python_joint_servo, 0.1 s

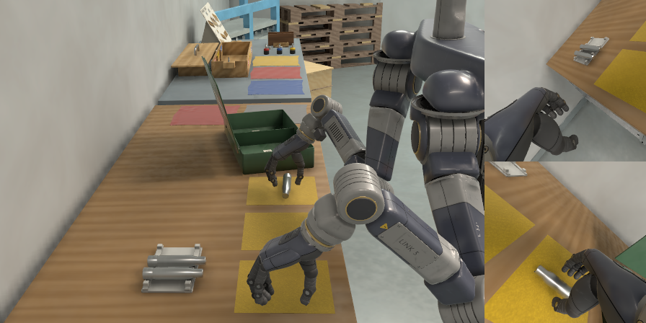R joints -57 36 105 130 -3 -98 -61, 361 -284 873, 0 0 -100, 100 3 0, 50, tips 15 14 124, 21 79 126, 4 79 125, -12 80 122, -28 81 109. L joints 89 47 -47 110 68 -102 -23, 375 408 984, 0 0 -100, -95 31 1, 47, tips 15 -16 125, 21 -78 126, 4 -78 125, -12 -78 122, -27 -80 111. Torso joints 565. Base. Camera 387 1178 1542, 6 -92 -38, -100 -5 -4
right.servo_j([-0.988, 0.630, 1.836, 2.263, -0.055, -1.709, -1.064])
right.gripper.move(0.050)
right.move_thumb(0.015, 0.014, 0.124)
right.move_index(0.021, 0.079, 0.126)
right.move_middle(0.004, 0.079, 0.125)
right.move_ring(-0.012, 0.080, 0.122)
right.move_little(-0.028, 0.081, 0.109)
left.servo_j([1.553, 0.825, -0.821, 1.921, 1.186, -1.774, -0.399])
left.gripper.move(0.047)
left.move_thumb(0.015, -0.016, 0.125)
left.move_index(0.021, -0.078, 0.126)
left.move_middle(0.004, -0.078, 0.125)
left.move_ring(-0.012, -0.078, 0.122)
left.move_little(-0.027, -0.080, 0.111)
torso.move(0.565)
base.move(0.000, 0.000, 0.000)

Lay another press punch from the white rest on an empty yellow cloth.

right.servo_j([-0.955, 0.627, 1.788, 2.279, -0.068, -1.746, -1.052])
right.move_thumb(0.015, 0.015, 0.124)
right.move_little(-0.027, 0.081, 0.109)
left.servo_j([1.451, 0.851, -0.836, 1.866, 1.221, -1.748, -0.448])
left.gripper.move(0.036)
left.move_thumb(0.015, -0.022, 0.124)
left.move_index(0.021, -0.073, 0.126)
left.move_middle(0.004, -0.073, 0.125)
left.move_ring(-0.012, -0.074, 0.122)
left.move_little(-0.028, -0.076, 0.109)
